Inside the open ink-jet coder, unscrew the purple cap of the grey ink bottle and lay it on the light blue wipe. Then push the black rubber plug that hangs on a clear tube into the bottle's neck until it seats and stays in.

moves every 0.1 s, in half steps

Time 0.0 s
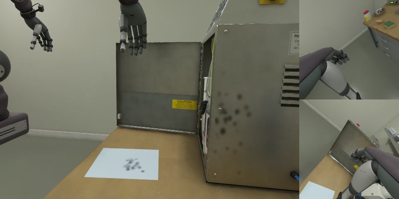C510 R482490433500600500514500599114t515476637i521609641m504609641r487610636l472611618e395422384 L365484523500600500485500401114t515524637i521391641m504391641r487390636l472389618e276420460

R498498500 L496498499
Rm500498500
Ri498500500m500476498r500488501l500497502
R496498499i496500500m501444479r501451491l498472508
Ri495500500m502435453r502430464l501433494 L498500500
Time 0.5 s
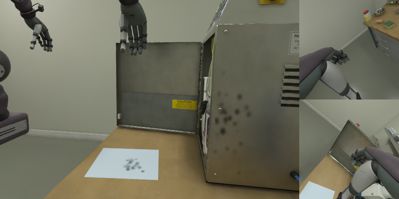C510 R482490433500600500515500599103t515476637i519609641m504578635r488588636l471601623e395422384 L365484523500600500485500401114t515524637i521391641m504391641r487390636l472389618e276420460

Ri496500500m502458448r503443438l505426459
Rm502484465r502474453l506459441
Rl504490458
Rm500499495r501499492l502501484
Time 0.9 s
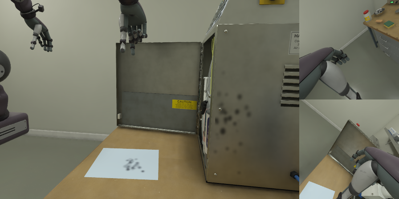C510 R482490433500600500515500599082t515475637i515609641m507535582r491531577l477531569e395422384 L365484523500600500485500401114t515524637i521391641m504391641r487390636l472389618e276420460

Rt500501500i500499500r500501494l501501494
R499500496499500496500t500511502i500488500
R502502492498502491500t500514502i500488500
R510508486496502483500t500515502i500488500l500500499
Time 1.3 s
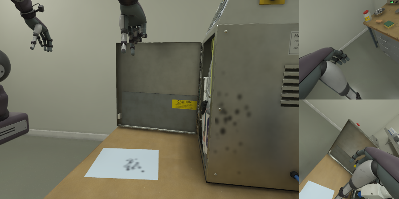C510 R483490432502600499515500599069t515484639i515599641m506535580r491532571l478532563e394422384 L365484523500600500485500401114t515524637i521391641m504391641r487390636l472389618e276420460

R516514477494504474500i500488500 L496498499
R524522471492506465500i500488500
R527524466492508459500i500488500
R527526466490508456500t500504498i500488500
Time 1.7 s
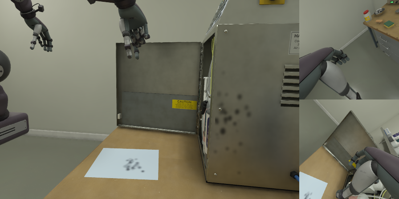C510 R487493428517599496518501598052t515494641i515586641m506535580r491532571l478532563e389422381 L365484523500600500485500401114t515524637i521391641m504391641r487390636l472389618e276420460

R528526464488506456500t500509499i500488500
R528528464488506456500t500511500i500488500
R530530464488506456500t500511500i500488500
R530530464491508454500t500509500i500489500
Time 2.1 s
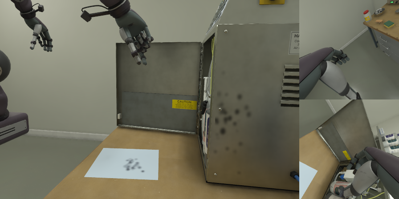C510 R495499421544589488523502597031t515505640i515568641m506535580r491532571l478532563e383422379 L365484523500600500485500401114t515524637i521391641m504391641r487390636l472389618e276420460

R529530466491508454500t500507500i500495500
R529528466490506456500t500507500i500497500
R529528468490506458500t500508500
R524524471490506465500t500509500
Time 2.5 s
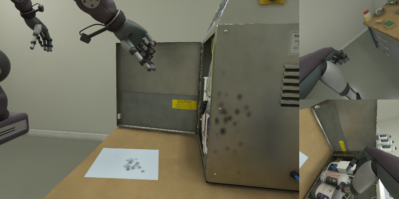C510 R502503415565574481527501596018t515515640i515562641m506535580r491532571l478532563e381422379 L365484523500600500485500401114t515524637i521391641m504391641r487390636l472389618e276420460

R516518477494504474500t500504499i500493498r500500499
R508508485496502483500t501517496i502480492m500500497r500500496l500501497
Rt500506499i500495498m500500499r500500499l500500499
Rt499499501i499508503m500500501r500500501l500500501
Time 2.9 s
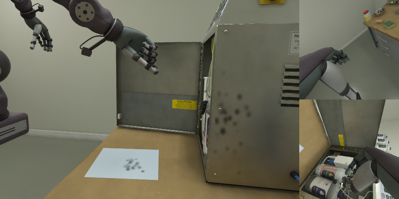C510 R505505412573564478529500596000t516529638i516549636m506535578r491532568l478532561e381422378 L365484523500600500485500401114t515524637i521391641m504391641r487390636l472389618e276420460

Rt499493502
hold
hold
hold
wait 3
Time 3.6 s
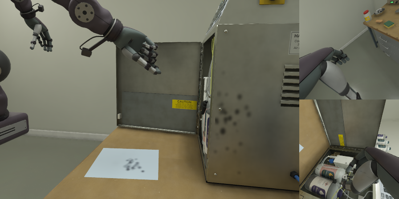C510 R504505412574564478529500596011t515522640i515561641m506535580r491532570l478532563e381422378 L365484523500600500485500401114t515524637i521391641m504391641r487390636l472389618e276420460

R510500494
R524502487
R545508476500498500500
R566510469
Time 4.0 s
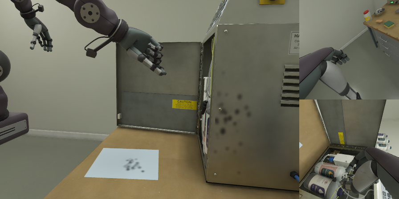C510 R510506409574564478528500596011t515522640i515561641m506535580r491532570l478532563e385423376 L365484523500600500485500401114t515524637i521391641m504391641r487390636l472389618e276420460

R582514461500496500500
R591514457500496500500
R594514456500494500500
R591514457
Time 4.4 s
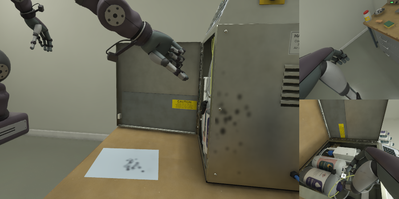C510 R526509402574565481525500597011t515522640i515561641m506535580r491532570l478532563e398430369 L365484523500600500485500401114t515524637i521391641m504391641r487390636l472389618e276420460

R586514462500496500500
R576512468
R550508480
R523502489e519522482
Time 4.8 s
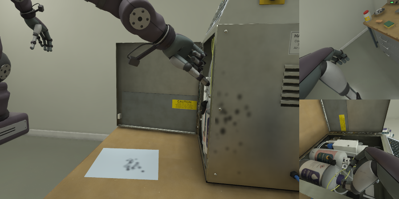C510 R539511397574565482524500597011t515522640i515561641m506535580r491532570l478532563e410438364 L365484523500600500485500401114t515524637i521391641m504391641r487390636l472389618e276420460

Re502516482
hold
Re496514483
hold
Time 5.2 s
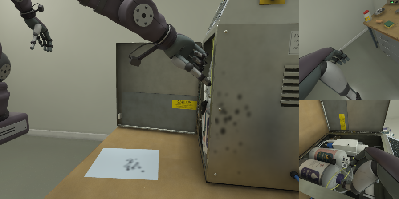C510 R539511397574565481524500597011t515522640i515561641m506535580r491532570l478532563e410440361 L365484523500600500485500401114t515524637i521391641m504391641r487390636l472389618e276420460

Re496518476
hold
Re498520475
Re498522475
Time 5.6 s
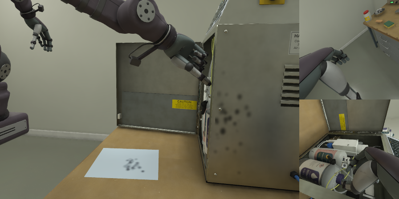C510 R539511397574565481524500597011t515522640i515561641m506535580r491532570l478532563e409442358 L365484523500600500485500401114t515524637i521391641m504391641r487390636l472389618e276420460

Re497528472
Re497532470
Re499540465
Re501552455
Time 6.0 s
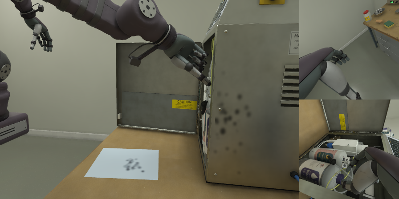C510 R539511397574565481524500597011t515522640i515561641m506535580r491532570l478532563e409448352 L365484523500600500485500401114t515524637i521391641m504391641r487390636l472389618e276420460

R504498499t500505500i500495500e508562452
R521502491e522564462
R539504485t500503500i500496499
R548504481t501512497i502487495m500500498r500500498l500500498
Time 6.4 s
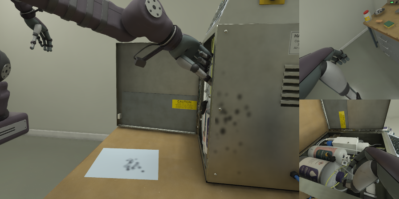C510 R543512396574565482524500597003t515527639i515556640m506535580r491532570l478532563e412458346 L365484523500600500485500401114t515524637i521391641m504391641r487390636l472389618e276420460

R548502483t500502500i500497499m500501500r501500500l500499500
R542500488t501508498i501492497m500500498r500500498l500500498
R537500491500504500500t500495501i499506502m500500501r500500502l500500501
R528500495501512504500
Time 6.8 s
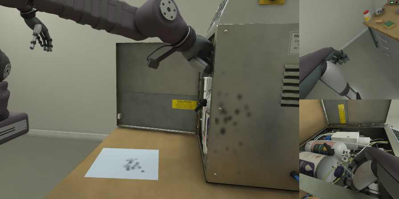C510 R551512394574565481525500597000t516532638i516552639m507535579r491532569l478532561e418464346 L365484523500600500485500401114t515524637i521391641m504391641r487390636l472389618e276420460

R521498499504522507500l500500502
R512500503505532512500t499497501i499503501r500500501l500500502e517420570
R507500506507538514500e516412584
R502502509507540514500i499503501e516422582
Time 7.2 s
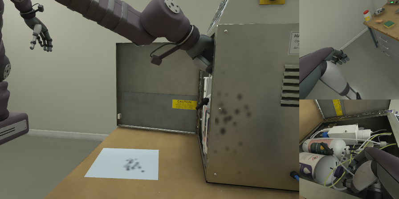C510 R553513394565570469543500590003t515527640i515555640m507535580r491532571l478532563e421452356 L365484523500600500485500401114t515524637i521391641m504391641r487390636l472389618e276420460

R500502508507542514500r500500499e516452560
R498504508508544510500e519484532
R496504507506546508500
R498506508505546505500
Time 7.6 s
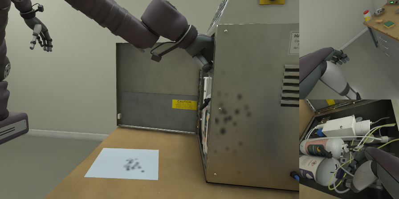C510 R551513395553573457564499577003t515527640i515555641m507535580r491532570l478532563e423447363 L365484523500600500485500401114t515524637i521391641m504391641r487390636l472389618e276420460

R499504506503542505500
R501504504501534504500i499503501l500499500
R501504502501524504500
hold
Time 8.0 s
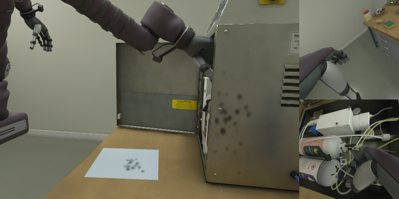C510 R550513395546573449576498565003t515527640i515555641m507535580r491532570l478531563e426448364 L365484523500600500485500401114t515524637i521391641m504391641r487390636l472389618e276420460

hold
hold
Rt500499500i499505500
R504504499499506506500t500487500i500518499
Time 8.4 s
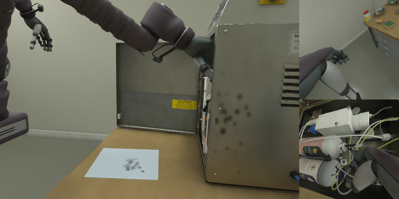C510 R550513395546573449576497565004t515526640i515556641m507535580r491532570l478531563e426449364 L365484523500600500485500401114t515524637i521391641m504391641r487390636l472389618e276420460

R504506501499508506500i500521499l500501500
R503506503499510506500i500520499
R504504507499510506500i499515500
R504504509499508506500t500495500
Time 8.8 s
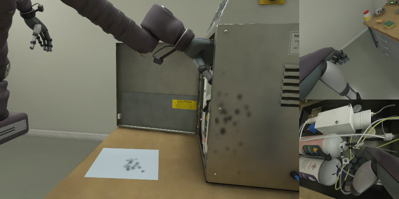C510 R551514395545572447578498563019t515519639i516570640m507535580r491532570l478532563e427449364 L365484523500600500485500401114t515524637i521391641m504391641r487390636l472389618e276420460

R504508509497508503500t500494500
R504512509497508503500t500493500
R504518507t500492501
R502522507497506503500i499507501
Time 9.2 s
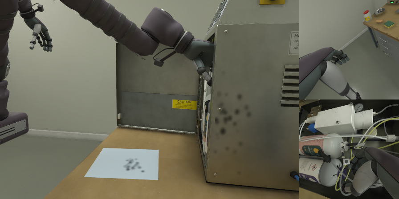C510 R551515396544571445579498561023t514516639i515572640m507535580r491532570l478532563e429450365 L365484523500600500485500401114t515524637i521391641m504391641r487390636l472389618e276420460

R503524503t501493501
R502522500t501493501i499506501
R502520499i500505500
Rt502494500i501504500
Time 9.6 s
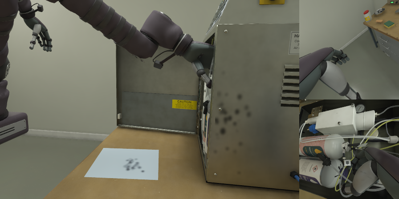C510 R551516397545571445579497561025t514514640i513573641m507535580r491532570l478532563e429451364 L364484523500600500485500401114t515524637i521391641m504391641r487390636l472389618e276420460

Rt502494500i502503500
hold
Ri502503501
Rt502495501i502503501
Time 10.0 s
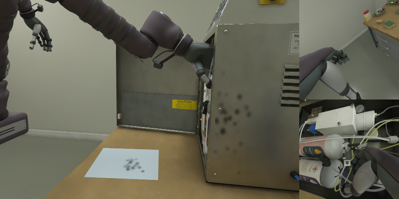C510 R551516397545571446579496561024t514514639i514571641m507535580r491532570l478532563e429451364 L364484523500600500485500401114t515524637i521391641m504391641r487390636l472389618e276420460

hold
Ri502504500
Rt502496500i503504500
Ri502501500
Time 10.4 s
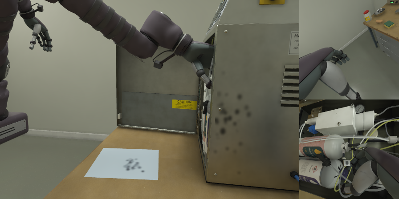C510 R551516397545571446579496561024t515513640i515569641m507535580r491532570l478532563e429451364 L364484523500600500485500401114t515524637i521391641m504391641r487390636l472389618e276420460

R505518497t501503499i501496499l500500499
R507524498t500513498i501487496m500500497r500500497l500500497
R509528498t501524495i502478492m500500496r500500496
R509532496t500499501i501503501m500500501r500500501l500500501
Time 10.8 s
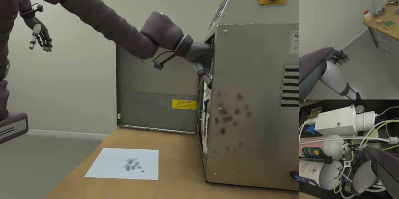C510 R551516398546571446579496561014t515520639i514562639m507535577r491532567l478532560e430452364 L364484523500600500485500401114t515524637i521391641m504391641r487390636l472389618e276420460

R507532496i501506502
Rt500496501i502507502
Ri502506501
Rt501497501i503505501
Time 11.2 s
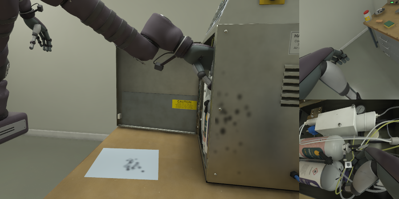C510 R551517398546571447579495561019t514518640i514567641m507535580r491532570l478532563e431453363 L364484523500600500485500401114t515524637i521391641m504391641r487390636l472389618e276420460

hold
hold
R504526491t501495500i503505500
R503526486t502495499
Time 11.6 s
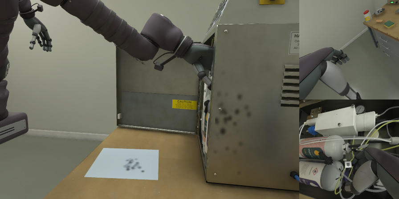C510 R551517398546571447579495561019t514517640i514568641m507535580r491532570l478532563e431453363 L364484523500600500485500401114t515524637i521391641m504391641r487390636l472389618e276420460

R504528484t502495499
R504528483t501494500i503504500
Rt500497500
R504526484i504498500
